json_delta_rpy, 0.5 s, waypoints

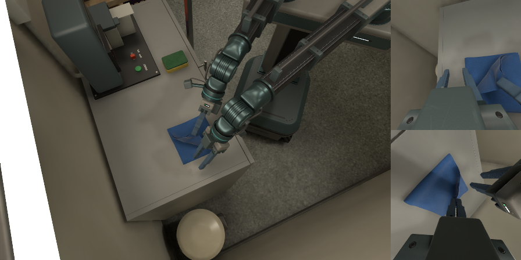R 713 -292 66, 62 -15 -77, 78 8 62, 3. L 802 -244 52, 49 -28 -83, -66 -73 -15, 33. Camera 969 -174 826, -32 -15 -94, -36 93 -2

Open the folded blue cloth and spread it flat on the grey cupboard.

{"right": {"position": {"x": -27.0, "y": 1.3, "z": 9.1}, "rotation": {"roll": 9.2, "pitch": -4.5, "yaw": -11.9}, "grip": 0.07}, "left": {"position": {"x": -7.6, "y": -30.2, "z": -7.4}, "rotation": {"roll": 2.0, "pitch": 3.2, "yaw": 0.6}}}
